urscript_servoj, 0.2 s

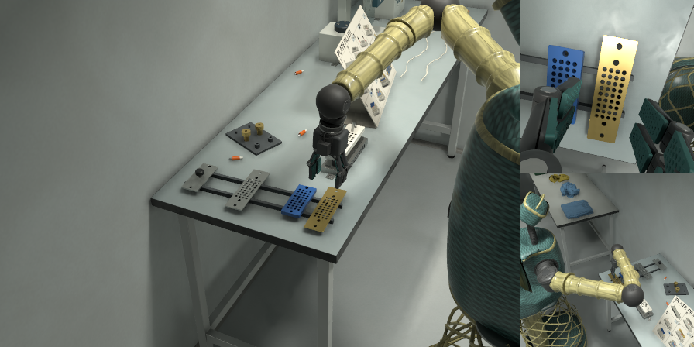R joints 106 51 71 131 -89 -78 -8, 562 -146 122, 5 1 -100, -100 6 -5, 66. Torso joints 609. Base. Camera 13 1145 1140, 41 -70 -58, -88 -47 -5
servoj([1.8502, 0.8829, 1.2448, 2.2784, -1.5524, -1.3529, -0.1368])
rq_move(104)
set_torso([0.609])
set_base([0.000, 0.000, 0.0000])

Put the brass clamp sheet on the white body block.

servoj([1.8023, 0.8480, 1.2359, 2.2555, -1.5623, -1.3444, -0.2099])
set_torso([0.613])
set_base([0.000, 0.000, -0.0003])
